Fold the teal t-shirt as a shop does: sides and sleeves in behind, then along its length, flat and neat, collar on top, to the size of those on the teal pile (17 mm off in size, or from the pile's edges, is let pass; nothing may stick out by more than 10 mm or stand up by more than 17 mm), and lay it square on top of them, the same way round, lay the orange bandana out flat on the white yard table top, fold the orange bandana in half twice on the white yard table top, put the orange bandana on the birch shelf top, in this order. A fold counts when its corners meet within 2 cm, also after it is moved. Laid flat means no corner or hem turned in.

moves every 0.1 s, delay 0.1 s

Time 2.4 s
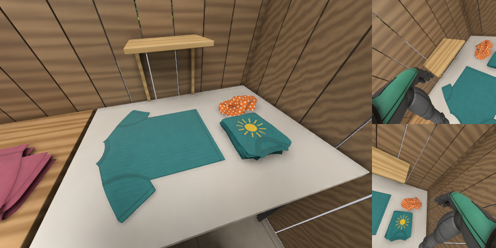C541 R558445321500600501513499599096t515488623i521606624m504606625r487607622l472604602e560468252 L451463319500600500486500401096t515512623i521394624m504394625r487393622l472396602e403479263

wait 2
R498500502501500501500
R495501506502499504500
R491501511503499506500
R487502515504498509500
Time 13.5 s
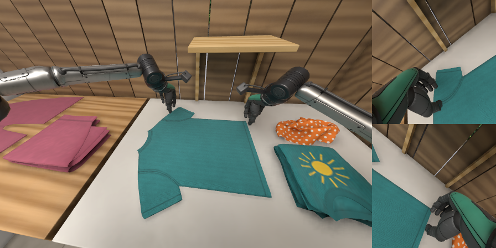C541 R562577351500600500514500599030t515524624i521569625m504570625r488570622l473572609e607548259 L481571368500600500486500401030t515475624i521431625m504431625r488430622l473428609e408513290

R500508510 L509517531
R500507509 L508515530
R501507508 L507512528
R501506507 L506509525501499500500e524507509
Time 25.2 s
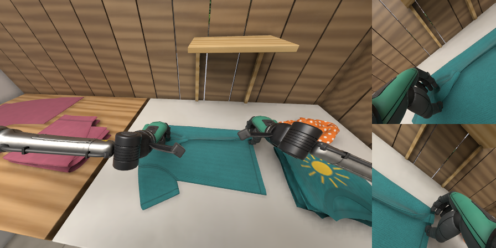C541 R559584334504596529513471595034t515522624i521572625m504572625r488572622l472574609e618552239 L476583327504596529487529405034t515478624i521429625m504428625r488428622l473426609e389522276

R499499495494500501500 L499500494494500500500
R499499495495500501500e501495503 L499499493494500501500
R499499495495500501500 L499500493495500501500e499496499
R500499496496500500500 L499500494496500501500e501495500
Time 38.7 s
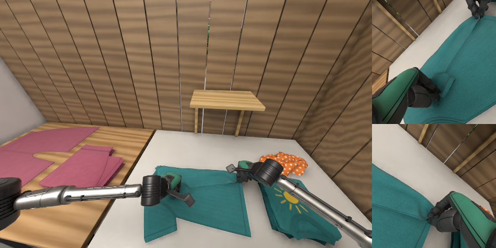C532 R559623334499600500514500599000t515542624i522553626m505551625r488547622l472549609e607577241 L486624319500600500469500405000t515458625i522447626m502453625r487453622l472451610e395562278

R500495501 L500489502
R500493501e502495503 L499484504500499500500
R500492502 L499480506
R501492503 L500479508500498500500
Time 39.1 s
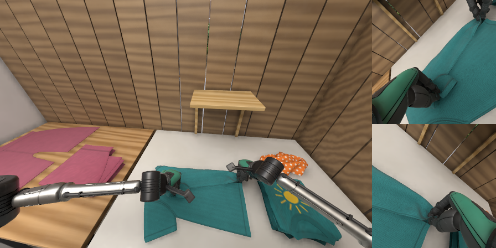C532 R559621335499600500514500599000t515542624i522553626m505551625r488547622l472549609e608576242 L486619320500600500470500405000t515457625i522447626m502453625r487453622l472451610e395561279

R501492503 L500481509e501491506
R501492504 L500481511500499500500
R500493504 L499482512500499500500
R500494505 L500485511
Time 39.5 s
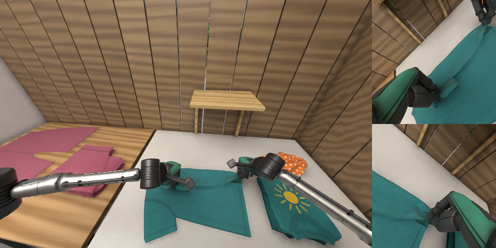C532 R560618336499600500514500599000t515542624i522553626m505551625r488547622l472549609e608575243 L486612324500600500471500404000t515457625i522447626m502453625r487453622l472451610e395557281

R500496504 L501489509
hold
L500498501
hold
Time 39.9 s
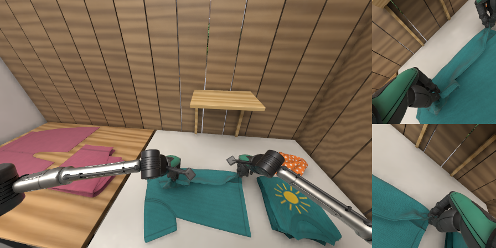C532 R560617337499600500514500599000t515542624i522553626m505551625r488547622l472549609e607575244 L486608327500600500472500404000t515457625i522447626m502453625r487453622l472451610e395556282

hold
R500498501 L500495503500499500500
R501497503 L501489508
R501495506 L501482514500499500500
R501494508 L501478519
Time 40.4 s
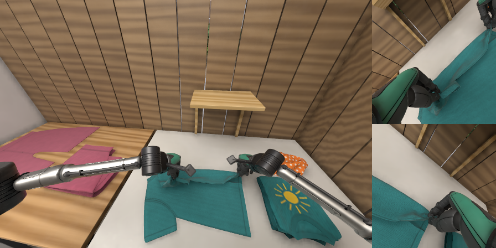C532 R560616338499600500514500599000t515542624i522553626m505551625r488547622l472549609e607575245 L486605329500600500473500404000t515457625i522447626m502453625r487453622l472451610e396555283

R501493510 L502477525500498500500
R502495511 L503478529
R502497513 L503482533501498500500e511492512
R503498515 L503485535501498500500
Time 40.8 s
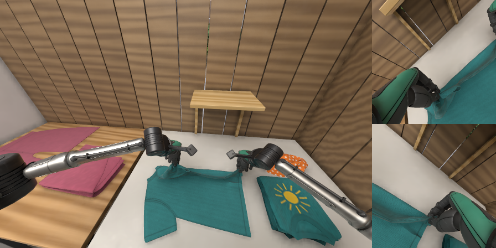C532 R560614342499600500514500599000t515542624i522553626m505551625r488547622l472549609e606575247 L487596340500600500475500403000t515457625i522447626m502453625r487453622l472451610e399553286

R502499515 L503489537
R502500516501500499500 L503492539500498500500
R502500516 L503497539
R502501515 L503502538501498500500
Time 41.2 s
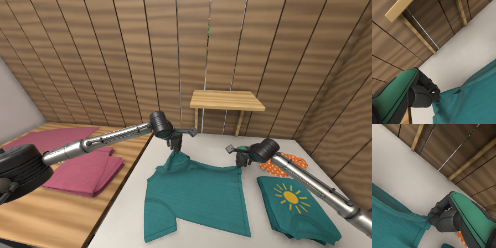C532 R561614349500600500514500599000t515542624i522553626m505551625r488547622l472549609e603575251 L488592355500600500477499403000t515457625i522447626m502453625r487453622l472451610e405551292

R503502515 L504508536
R502504514 L504514536501498500500e520502510
R502505514 L504519535e522503510
R502505515 L504521534501498500500e523505509
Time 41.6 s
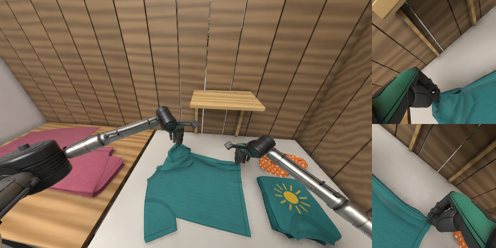C532 R562615355500600500514500599000t515542624i522553626m505551625r488547622l472549609e600575255 L490596370500600500479500402000t515457625i522447626m502453625r487453622l472451610e413551296

R503506515 L504523532501498500500e524507508
R503506514 L503524531501498500500e525507507
R502506514 L503527528e526507506
R503506514 L503529526501498500500
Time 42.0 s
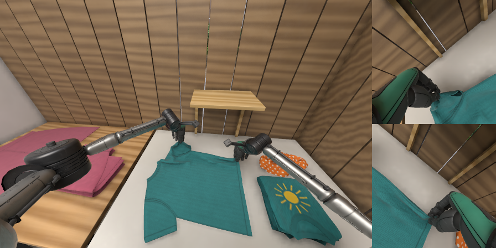C532 R563617361500600500514500599000t515542624i522553626m505551625r488547622l472549609e597575259 L491605383500600500482500402000t515457625i522447626m502453625r487453622l472451610e423553299

R502506515 L503528525
R503506515 L503525524501498500500
R502504515 L503519521
R502504514 L503514518501498500500
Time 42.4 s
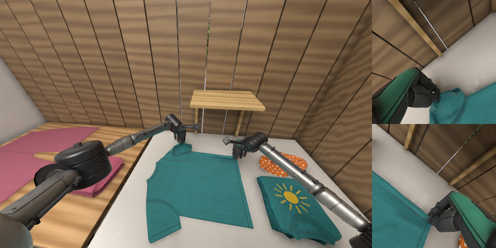C532 R564620367500600500514500599000t515542624i522553626m505551625r488547622l472549609e593574263 L492616393500600499484499401000t515457625i522447626m502453625r487453622l472451610e435556301

R502502513 L502508515
R502501511 L502505512
R502501508 L501504509
R500500506 L501503506500499500500
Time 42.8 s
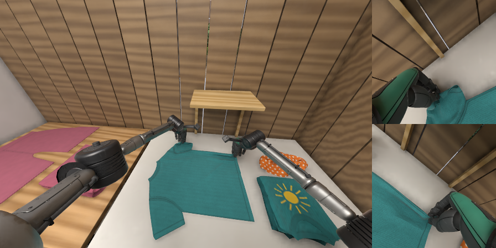C532 R565621372500600500514500599000t515542624i522553626m505551625r488547622l472549609e590573266 L493619399500600500485500401000t515457625i522447626m502453625r487453622l472451610e446556302

R500500504
hold
L500499500501500500500
hold
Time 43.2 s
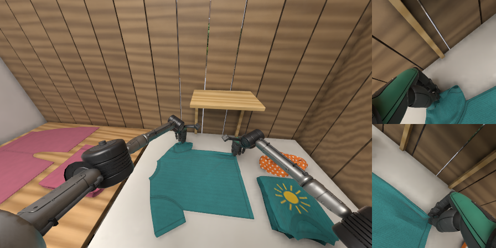C532 R565621373500600501514500599000t515542624i522553626m505551625r488547622l472549609e588573268 L493620400500600500486500401000t515457625i522447626m502453625r487453622l472451610e450556302

hold
hold
R500499499 L500497498
R500498498501500500500 L499493495
R500497497 L498488492
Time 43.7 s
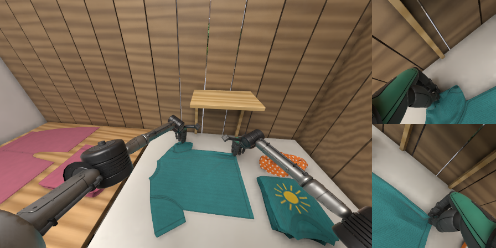C532 R565621373500600501514499599000t515542624i522553626m505551625r488547622l472549609e589573268 L493620400500600500486500401000t515457625i522447626m502453625r487453622l472451610e449556302

R499496497502500500500 L498485489
R499494496502500500500 L498481486
R499494494503500500500 L498479483
R499493492503500499500 L498476479
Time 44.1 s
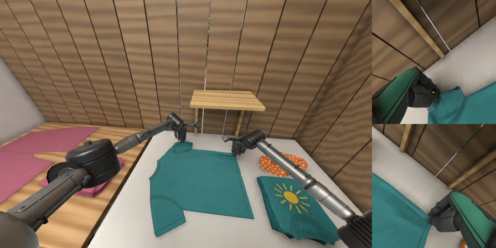C532 R565620372500600503514497599000t515542624i522553626m505551625r488547622l472549609e590573266 L493614396500600501486501401000t515457625i522447626m502453625r487453622l472451610e440555302

R499493491503500499500 L497474476e471491499
R498493490504500500500 L497475475
R499494488504500500500 L496479473
R498496487503500500500e512501488 L496484470
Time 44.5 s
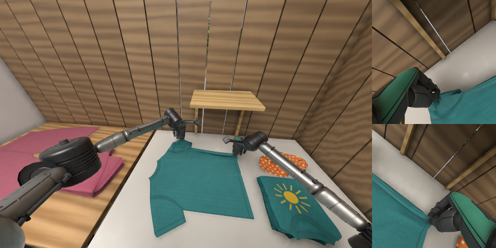C532 R565617369501600508514492599000t515542624i522553626m505551625r488547622l472549609e594575262 L492604387500600501486501401000t515457625i522447626m502453625r487453622l472451610e428553301

R499496486503500499500 L495488467
R499498486503500499500 L496492465
R498499486504500500500 L495496465
R498500487504500500500 L496503467
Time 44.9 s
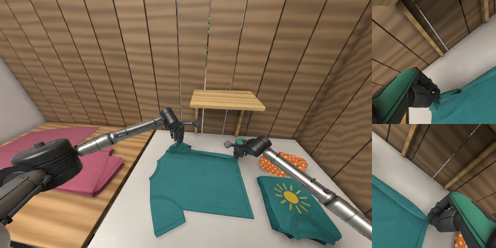C532 R564616364502599512514487598000t515542624i522553626m505551625r488547622l472549609e598575257 L490599374500600501486501401000t515457625i522447626m502453625r487453622l472451610e417552298

R498502488504500500500 L496510469
R499504489503500499500 L496516471e485504491
R499505489503500499500 L496519472
R499506490503500500500 L497520474499500500500
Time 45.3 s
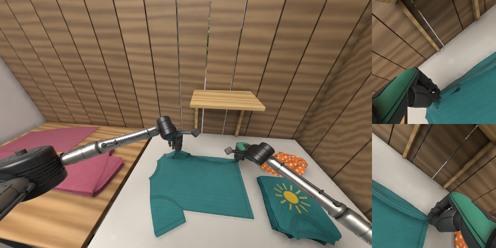C532 R563616359502598518514482597000t515542624i522553626m505551625r488547622l472549609e601577252 L488602361500600501486501401000t515457625i522447626m502453625r487453622l472451610e410554293

R499505491504500500500 L497521476
R499505492503500500500 L497521479
R499505493503500499500 L497520481
R499504495 L498518485
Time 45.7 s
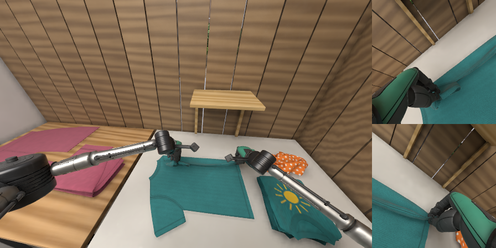C532 R563618355503597522514478596000t515542624i522553626m505551625r488547622l472549609e603578247 L487610351500600500486500401000t515457625i522447626m502453625r487453622l472451610e405557290

R499505496502500500500 L498516488
R500503497502500500500 L498513491
R500502498 L499509494
R500501499 L500505497
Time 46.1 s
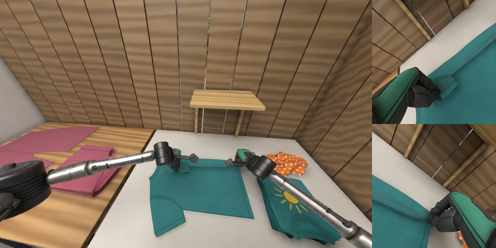C532 R563620354503597525514475596000t515542624i522553626m505551625r488547622l472549609e603579245 L486617346500600500486500401000t515457625i522447626m502453625r487453622l472451610e404560287

hold
hold
hold
R500500498504500499500 L500500498
